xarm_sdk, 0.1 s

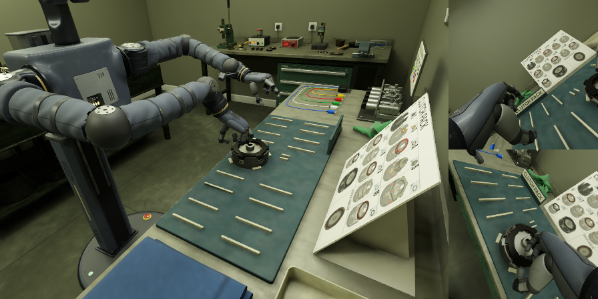R 522 157 73, -13 -5 -99, 88 46 -14, 23, tips 17 21 107, 16 75 108, 6 44 74, -10 40 66, -21 39 59. L 563 405 153, 56 -12 -82, -80 17 -57, 47, tips 15 -4 123, 15 -89 124, 6 -44 74, -10 -40 66, -22 -39 60. Base. Camera 856 -522 513, -41 75 -52, 89 45 -6
right.set_servo_cartesian([522.0, 156.5, 72.8, -172.0, -0.8, 117.7])
right.set_gripper_position(203)
right.move_thumb(16.6, 21.2, 106.7)
right.move_index(16.4, 74.6, 107.7)
right.move_middle(6.4, 43.6, 74.0)
right.move_ring(-9.5, 40.1, 65.8)
right.move_little(-21.4, 39.4, 58.9)
left.set_servo_cartesian([563.0, 404.5, 153.2, -145.2, 0.1, -102.2])
left.set_gripper_position(420)
left.move_thumb(15.1, -4.1, 123.1)
left.move_index(14.6, -89.3, 124.3)
left.move_middle(6.4, -43.7, 74.2)
left.move_ring(-9.9, -40.1, 65.8)
left.move_little(-21.5, -38.7, 59.7)
base.move(0.0, 0.0, 0.0)

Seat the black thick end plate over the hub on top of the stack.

right.set_servo_cartesian([521.4, 156.7, 92.4, -171.9, -0.8, 117.7])
right.set_gripper_position(197)
right.move_thumb(16.6, 21.3, 106.7)
right.move_index(16.4, 73.0, 108.0)
right.move_middle(6.4, 43.5, 73.4)
right.move_ring(-9.6, 40.0, 65.4)
right.move_little(-20.9, 39.4, 59.3)
left.set_servo_cartesian([562.8, 404.5, 153.5, -145.2, 0.1, -102.2])
left.set_gripper_position(417)
left.move_thumb(15.2, -4.0, 123.1)
left.move_middle(6.4, -43.8, 74.0)
left.move_ring(-10.0, -40.1, 65.6)
left.move_little(-21.3, -38.7, 59.7)
base.move(-0.1, 0.0, 0.0)
